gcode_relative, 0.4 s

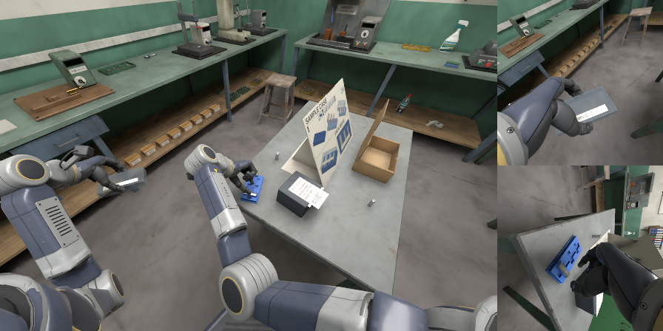R 512 14 62, -23 -55 -80, 97 -21 -13, 20, tips 15 23 124, 15 72 126, 6 43 74, -10 40 66, -21 38 58. L 462 418 142, 16 -33 -93, -91 -42 0, 61, tips 16 -8 124, 24 -84 125, 6 -84 125, -10 -43 55, -22 -42 51. Base. Camera 113 5 594, 69 2 -73, 3 -100 0

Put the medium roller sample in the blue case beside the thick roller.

T1 G91 G1 X34.7 Y-9.2 Z12.5 A-0.1 B-3.5 C4.0 S20.1
T2 G91 G1 X0.0 Y0.0 Z0.0 A0.0 B0.0 C0.0 S46.6
